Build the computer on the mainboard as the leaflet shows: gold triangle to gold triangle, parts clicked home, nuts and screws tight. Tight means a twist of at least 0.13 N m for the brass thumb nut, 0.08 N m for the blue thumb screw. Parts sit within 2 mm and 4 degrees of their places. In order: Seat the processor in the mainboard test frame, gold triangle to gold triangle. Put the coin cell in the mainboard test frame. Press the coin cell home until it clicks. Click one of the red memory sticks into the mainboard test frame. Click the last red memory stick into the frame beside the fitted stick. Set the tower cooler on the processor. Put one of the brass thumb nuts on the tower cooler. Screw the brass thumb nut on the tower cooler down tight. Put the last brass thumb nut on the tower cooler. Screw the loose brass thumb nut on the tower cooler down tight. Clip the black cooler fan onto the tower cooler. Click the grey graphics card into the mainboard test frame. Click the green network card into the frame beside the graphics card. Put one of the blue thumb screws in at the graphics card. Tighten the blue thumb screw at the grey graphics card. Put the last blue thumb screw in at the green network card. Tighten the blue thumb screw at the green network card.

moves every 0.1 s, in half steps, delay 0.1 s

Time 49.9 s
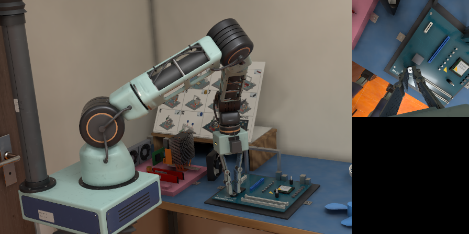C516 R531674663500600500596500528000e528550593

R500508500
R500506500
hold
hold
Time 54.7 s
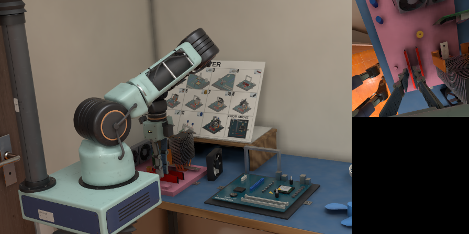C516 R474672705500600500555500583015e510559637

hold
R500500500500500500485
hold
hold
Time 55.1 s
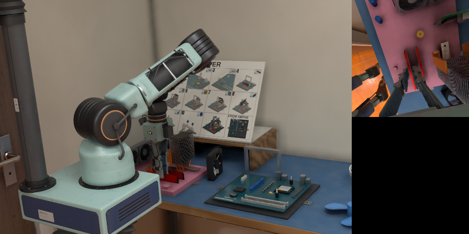C516 R474672705500600500555500583007e510560637

hold
hold
hold
hold
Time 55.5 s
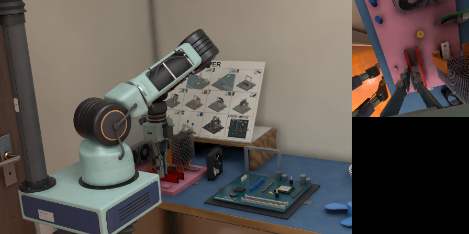C516 R474672705500600500556500583005e510560637

hold
R502488501
R504474497
R517464488
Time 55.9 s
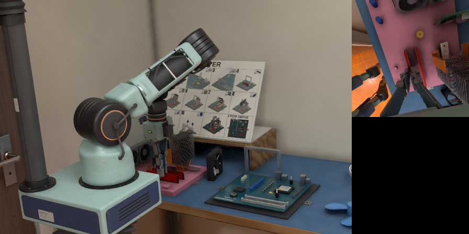C516 R475669705500600500556500583005e510558636

R532462476
R556468458e534478445
R576476446
R585484439
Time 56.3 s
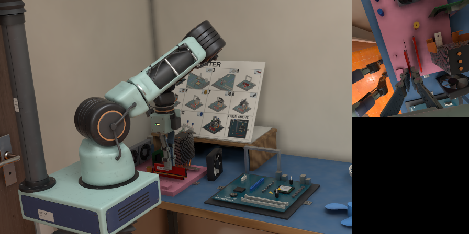C516 R486662696500600501555499583005e516552624

R584490439
R584494439
R586496438
R586498438
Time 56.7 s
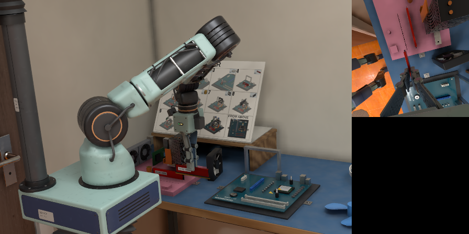C516 R505661683500600501555500583005e523549607

R584500439e523502431
R586502438
R586502438
R586502438
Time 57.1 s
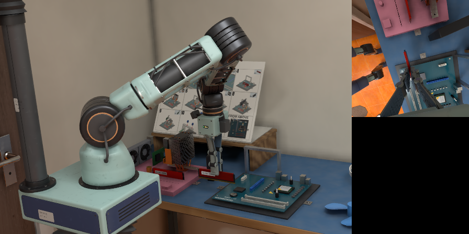C516 R524661669499600501555500583005e528549592

R586504438
R586508438
R583510440
R576512446e510522456
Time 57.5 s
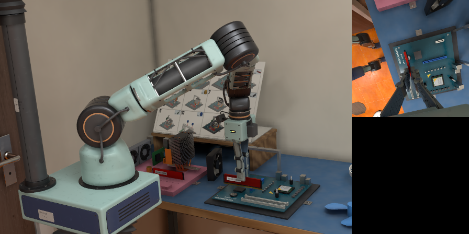C516 R543662656499600500555500583005e530551579

R567514450
R548514466
R530512479498502499500
R513508491
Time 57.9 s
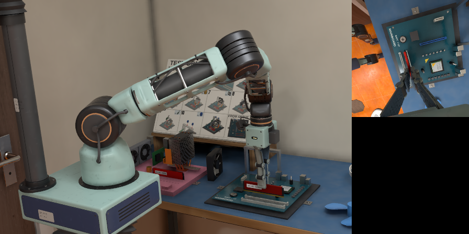C516 R554665647499600500556500583005e532555573

R504502497
hold
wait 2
R500504500
R500508500502498501500
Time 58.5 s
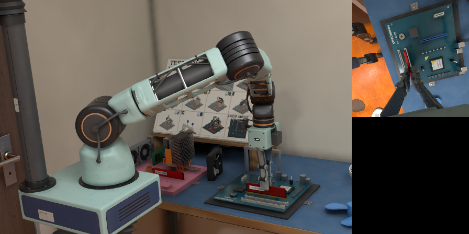C516 R554666647500600500556501583005e532555573

R500510500
R500510500
R500508500
R500508500
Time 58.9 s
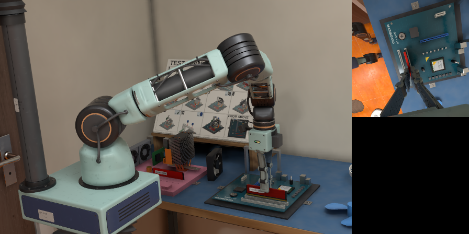C516 R554668647499600500555500583005e532557573

hold
hold
R500506500
R500510500
R498516499
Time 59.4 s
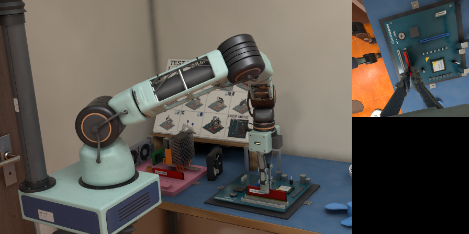C516 R554669647499600500555500583005e532557573

R498522499
R498528499
R498532499
R499536497
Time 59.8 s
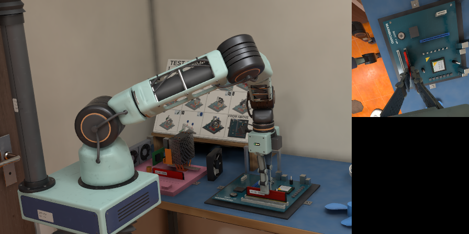C516 R554670647500600500555500583005e533557574

R498532499
R498534499
hold
R498524499
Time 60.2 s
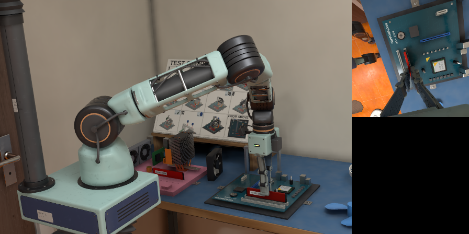C516 R554670647500600500555499583005e533558574

R498516499
R500508500
R500500500
R500498500
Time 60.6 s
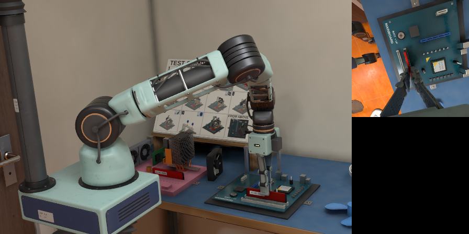C516 R554670647500600500555500583005e532557574

R500496500
R500496500501500503500
hold
hold
R500498500502500501510
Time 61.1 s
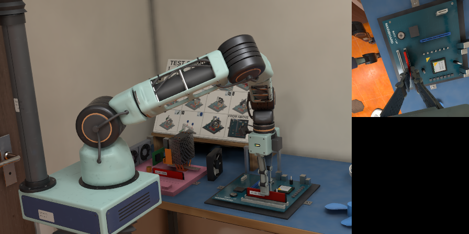C516 R554670647500600500556501583005e532557574

R500498500502500501509
R500496500
R500494500
R500488500
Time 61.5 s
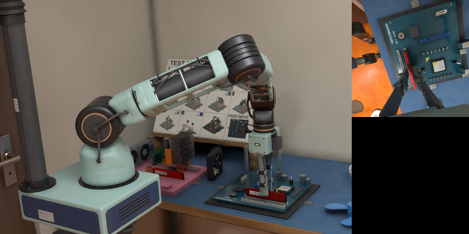C516 R555669647499600500556500583015e532557573

R498484499
R498484499
R500484500
R500488500
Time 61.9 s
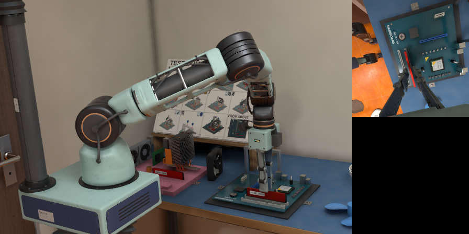C516 R554666647499600500556500583015e531555573

R500494500
hold
hold
hold
R487490514
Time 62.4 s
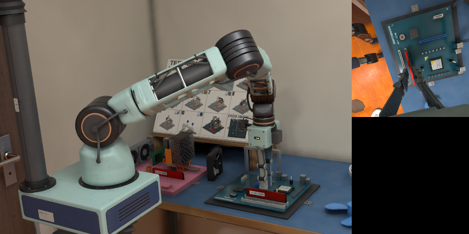C516 R554665647499600500556500583015e531554573

R468482529
R446478547
R429480559e493486546
R422484569e493490555
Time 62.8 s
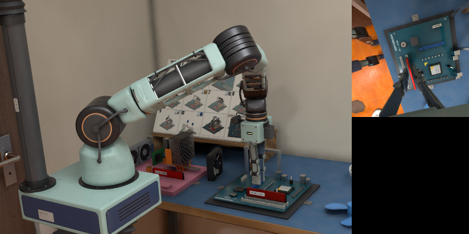C516 R546661655499600501556500583015e530551579

R419488569e492492561
R419492569e491494564
R419494569500500500500e489496568
R419496569e485500571
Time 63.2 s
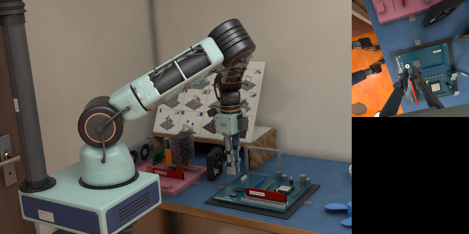C516 R528658670500600500556500583015e527549593

R418498571e483504572
R419500569
R418500571
R421504570
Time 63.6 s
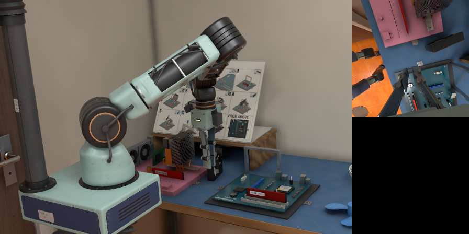C516 R510658686500600500556500583015e523550610

R421506570
R420508568
R419510569
R426514564
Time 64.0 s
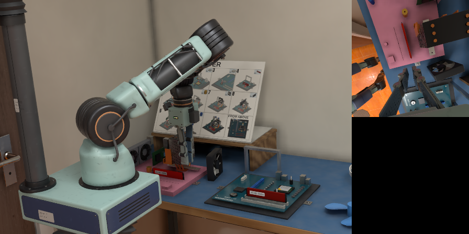C516 R492659701500600500556501583015e515554627

R437516556
R455516538
R472514524
R488506512
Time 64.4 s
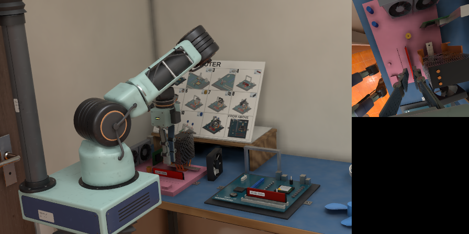C516 R480663711500600499556501583015e508558637

R496502503
hold
hold
hold
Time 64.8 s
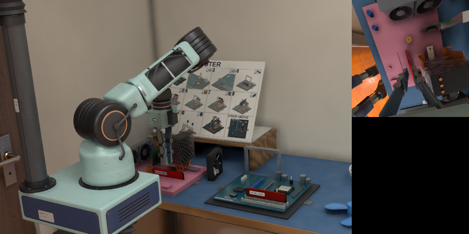C516 R479663712500600500556500583015e508558637

R502512501
R503524499
R503528499499500497500
R500524500e502516505
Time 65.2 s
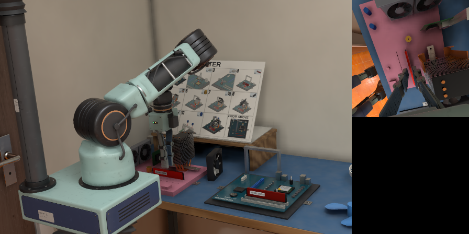C516 R479667712500600500556500583015e508560638

R499520502
R502516501
R500510500
hold
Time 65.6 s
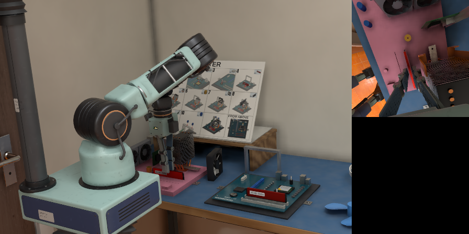C516 R479671712501600500556500583015e509563639

hold
R501498498500500500485
hold
R500500500
hold
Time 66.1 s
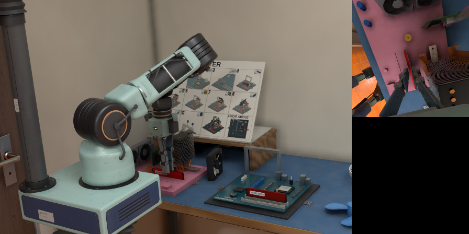C516 R479671712501600500556500583006e509563639

hold
hold
hold
hold
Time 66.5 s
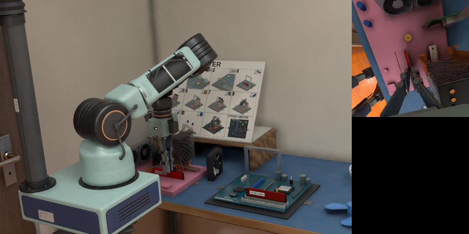C516 R479671712501600500556500583005e509563639

R500488500
R503472499
R515458487
R530452470
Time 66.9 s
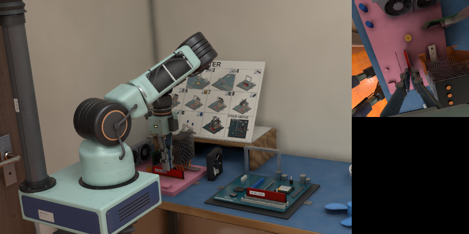C516 R480667712501600500556500583005e509559637

R552456448
R567464432
R575474425
R577480424
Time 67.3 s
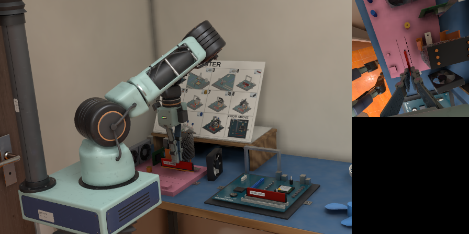C516 R492658700501600501556499583005e517550621

R580484423
R580486423
R577490424e527490418
R578492422
